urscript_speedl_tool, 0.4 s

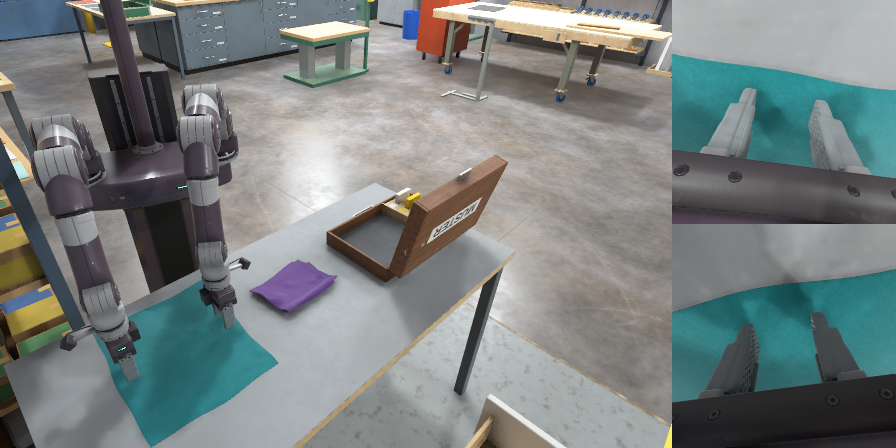R -483 869 654, 0 100 -1, -63 1 78, 50. L -289 869 816, 0 100 1, 62 1 -78, 50. Base. Camera 893, 1 57 82, 100 -1 0

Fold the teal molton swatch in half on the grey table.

speedl(in_tool([-0.001, 0.001, 0.017, 0.00, 0.00, 0.00]), a=5) # right
rq_move(120) # right
speedl(in_tool([0.001, 0.000, 0.019, 0.00, 0.00, 0.00]), a=5) # left
rq_move(119) # left
set_base([0.000, 0.000, 0.000])
